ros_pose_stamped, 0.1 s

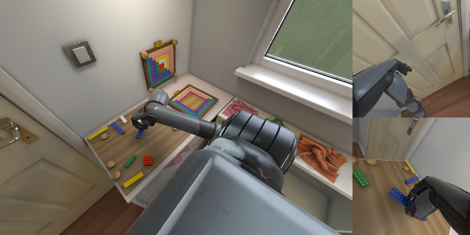R 486 -250 79, 0 0 -100, 90 43 0, 17, tips 17 31 123, 25 65 124, 6 64 124, -13 42 56. L 495 472 236, 0 0 -100, -100 0 0, 96, tips 17 13 122, 29 -106 123, 6 -107 125, -18 -107 121. Base. Head -50 51. Camera 99 -59 640, 40 -49 -78, -77 -64 0
right_pose: {position: {x: 0.4855, y: -0.2503, z: 0.0788}, orientation: {x: -0.533, y: -0.846, z: 0.000, w: 0.002}}
right_gripper: {position: 0.0174}
right_thumb: {thumb_x: 0.0165, thumb_y: 0.0306, thumb_z: 0.1233}
right_index: {index_x: 0.0251, index_y: 0.0647, index_z: 0.1242}
right_middle: {middle_x: 0.0056, middle_y: 0.0642, middle_z: 0.1244}
right_ring: {ring_x: -0.0135, ring_y: 0.0421, ring_z: 0.0564}
left_pose: {position: {x: 0.4951, y: 0.4717, z: 0.2361}, orientation: {x: 0.707, y: -0.707, z: 0.000, w: 0.000}}
left_gripper: {position: 0.0960}
left_thumb: {thumb_x: 0.0168, thumb_y: 0.0126, thumb_z: 0.1220}
left_index: {index_x: 0.0291, index_y: -0.1060, index_z: 0.1235}
left_middle: {middle_x: 0.0056, middle_y: -0.1069, middle_z: 0.1246}
left_ring: {ring_x: -0.0180, ring_y: -0.1070, ring_z: 0.1210}
base: {forward: 0.0000, left: 0.0000, turn_left: 0.000}
head: {pan: -0.878, tilt: 0.888}

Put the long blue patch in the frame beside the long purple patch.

right_pose: {position: {x: 0.4809, y: -0.2799, z: 0.0783}, orientation: {x: -0.601, y: -0.799, z: 0.005, w: 0.003}}
right_gripper: {position: 0.0024}
right_thumb: {thumb_x: 0.0174, thumb_y: 0.0405, thumb_z: 0.1208}
right_index: {index_x: 0.0251, index_y: 0.0601, index_z: 0.1227}
right_middle: {middle_x: 0.0056, middle_y: 0.0593, middle_z: 0.1226}
right_ring: {ring_x: -0.0133, ring_y: 0.0417, ring_z: 0.0571}
left_pose: {position: {x: 0.4953, y: 0.4717, z: 0.2360}, orientation: {x: 0.707, y: -0.707, z: 0.000, w: 0.000}}
head: {pan: -0.876, tilt: 0.888}
